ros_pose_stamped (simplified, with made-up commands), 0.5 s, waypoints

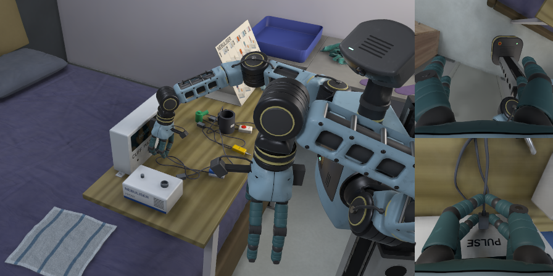R 603 -314 50, 13 2 -99, 36 93 6, 0, tips 19 -5 131, 19 8 132, -19 14 131, -19 -14 131. L 320 350 437, 0 0 -100, 0 -100 0, 112, tips 19 66 131, 19 -66 131, -19 -66 131, -19 66 131. Base. Camera 404 812 932, 2 -81 -58, -100 -6 4
right_pose: {position: {x: 0.6026, y: -0.3139, z: 0.0504}, orientation: {x: 0.183, y: 0.981, z: 0.020, w: 0.061}}
right_gripper: {position: 0.0000}
right_thumb: {thumb_x: 0.0189, thumb_y: -0.0049, thumb_z: 0.1313}
right_index: {index_x: 0.0186, index_y: 0.0075, index_z: 0.1321}
right_middle: {middle_x: -0.0186, middle_y: 0.0140, middle_z: 0.1313}
right_ring: {ring_x: -0.0186, ring_y: -0.0145, ring_z: 0.1311}
left_pose: {position: {x: 0.3196, y: 0.3498, z: 0.4369}, orientation: {x: 1.000, y: 0.000, z: 0.000, w: 0.001}}
left_gripper: {position: 0.1117}
left_thumb: {thumb_x: 0.0186, thumb_y: 0.0661, thumb_z: 0.1311}
left_index: {index_x: 0.0186, index_y: -0.0661, index_z: 0.1310}
left_middle: {middle_x: -0.0186, middle_y: -0.0661, middle_z: 0.1310}
left_ring: {ring_x: -0.0186, ring_y: 0.0661, ring_z: 0.1310}
base: {forward: 0.0000, left: 0.0000, turn_left: 0.000}

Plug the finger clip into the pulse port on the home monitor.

right_pose: {position: {x: 0.6130, y: -0.3176, z: 0.0497}, orientation: {x: 0.183, y: 0.981, z: 0.016, w: 0.068}}
right_thumb: {thumb_x: 0.0187, thumb_y: 0.0273, thumb_z: 0.1070}
right_index: {index_x: 0.0186, index_y: -0.0374, index_z: 0.0912}
right_middle: {middle_x: -0.0186, middle_y: -0.0313, middle_z: 0.0956}
right_ring: {ring_x: -0.0186, ring_y: 0.0310, ring_z: 0.0963}
left_pose: {position: {x: 0.3212, y: 0.3494, z: 0.4366}, orientation: {x: 1.000, y: 0.000, z: 0.000, w: 0.000}}
base: {forward: 0.0001, left: 0.0000, turn_left: 0.000}
